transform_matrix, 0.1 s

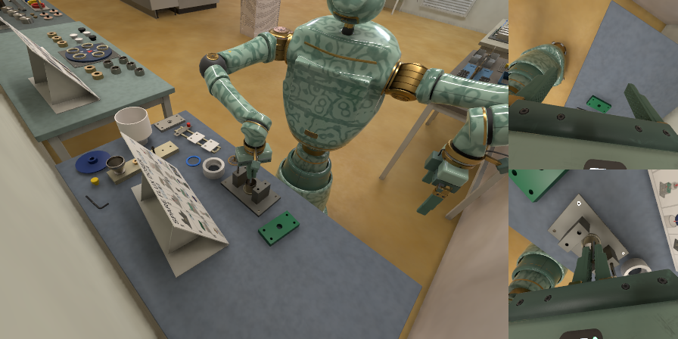R 497 -84 152, 0 0 -100, 74 -67 0, 7. L 435 389 329, 0 1 -100, 100 0 0, 110. Base. Camera 1009 191 792, -61 -32 -73, -53 85 7
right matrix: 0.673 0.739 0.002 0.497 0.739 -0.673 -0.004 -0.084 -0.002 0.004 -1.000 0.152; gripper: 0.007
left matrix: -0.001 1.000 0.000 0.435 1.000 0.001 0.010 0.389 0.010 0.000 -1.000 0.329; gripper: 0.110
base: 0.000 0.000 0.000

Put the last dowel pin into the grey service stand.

right matrix: 0.673 0.740 0.001 0.489 0.740 -0.673 0.002 -0.056 0.002 0.000 -1.000 0.145; gripper: 0.000
left matrix: 0.002 1.000 0.000 0.435 1.000 -0.002 0.009 0.389 0.009 0.000 -1.000 0.329
